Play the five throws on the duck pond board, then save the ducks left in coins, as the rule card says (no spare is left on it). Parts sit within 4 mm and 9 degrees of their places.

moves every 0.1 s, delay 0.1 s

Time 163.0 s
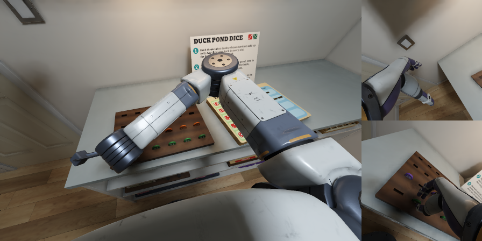C551 R460609299500600500473500596018t515530624i524563626m506563626r490540566l479539559e530548328 L375516337500600500526500403096t515512623i521394624m504394625r487393622l472396602e375521251 E485551

R500506500500501500500t500505500i500493500m500494500
Rt500505500i500493499m500494499
Rt500505500i500494499m500494499
Rt500505500m500494500
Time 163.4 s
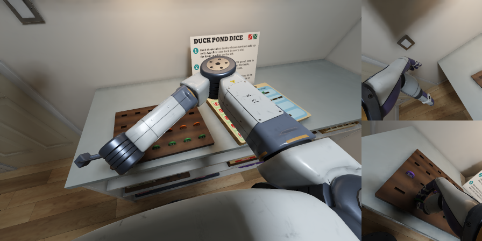C551 R460612299500600500474500597005t515535625i524555626m506556626r490540566l479539559e529550328 L375516337500600500526500403096t515512623i521394624m504394625r487393622l472396602e375521251 E485551

Rt500505498i499497499m500498499r500500499
Rt501511496i498495498m500497498r500500497l500500498
Rt502516494i497493497m500495496l501500497
Rr500500497
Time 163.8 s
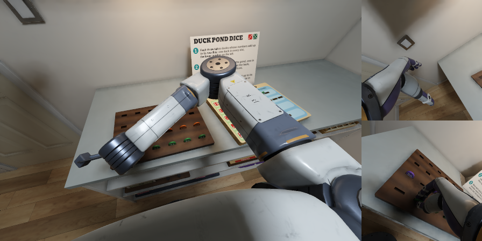C551 R460612299500600500474500597002t515536625i524553626m506554626r490541565l478539559e529550328 L375516337500600500526500403096t515512623i521394624m504394625r487393622l472396602e375521251 E485551

Ri498491497m499493496r500500497l501501497
hold
Rm499493497r500500497l500500498
Rr500500497l500500498
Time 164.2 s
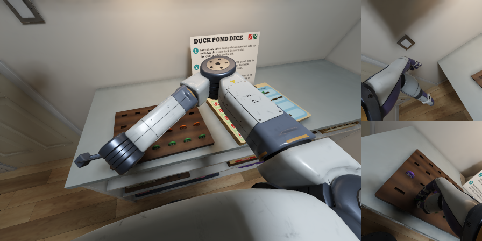C551 R460612299500600500474500597001t515537624i524553626m506554625r490540561l479540555e529550328 L375516337500600500526500403096t515512623i521394624m504394625r487393622l472396602e375521251 E485551

hold
R500496500r500501497l500501498
R500490500
R501479500e502486500
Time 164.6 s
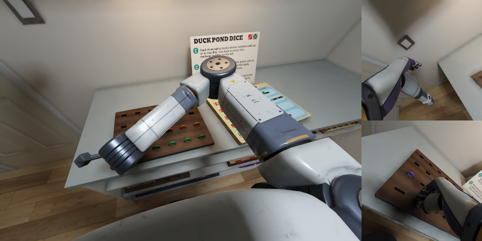C551 R460611299500600500474500597001t515537624i524553626m506554625r491541558l479540553e529549328 L375516337500600500526500403096t515512623i521394624m504394625r487393622l472396602e375521251 E485551

R503470501r499501499l500501499e506480501
R513465507500499500500e518468502
R526466515e535463504
R539475523r500501499e553473507
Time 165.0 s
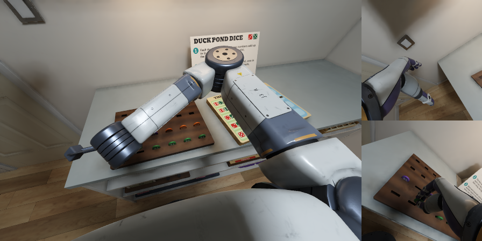C551 R463601300500600500474500596001t515537624i524552626m506554625r490542557l478541552e533541328 L375516337500600500526500403096t515512623i521394624m504394625r487393622l472396602e375521251 E485551

R547487528499499500500e565487506
R549496532
R547499534500499500500
R546500536
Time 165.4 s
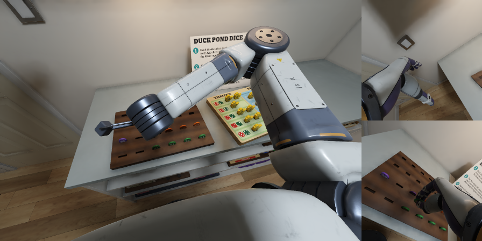C551 R480594310500600499472500596001t515537624i524552626m506554625r490543556l478542551e557534330 L375516337500600500526500403096t515512623i521394624m504394625r487393622l472396602e375521251 E485551

R545500536500499499500
R546500536
R548500534500499500500
R550500531
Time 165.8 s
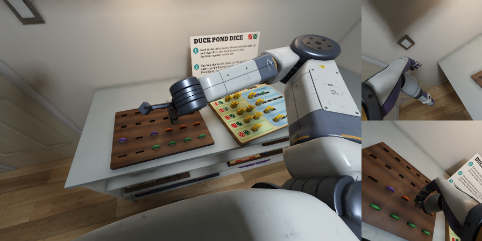C551 R498593325500600499471501596001t515537624i524552626m506554625r490543556l478542551e585537326 L375516337500600500526500403096t515512623i521394624m504394625r487393622l472396602e375521251 E485551

R551500527501499500500
R553500523
R554500520
R555500519500499500500
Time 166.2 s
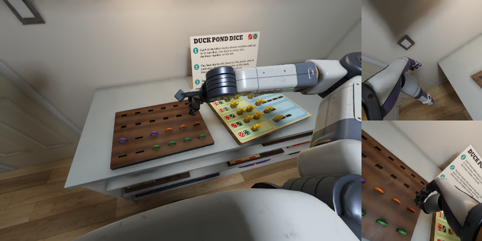C551 R519594337500600500470500595001t515537624i524552626m506554625r490543556l478542551e611542312 L375516337500600500526500403096t515512623i521394624m504394625r487393622l472396602e375521251 E485551

R556500519
R555500520
R554500522
R553500525500499500500
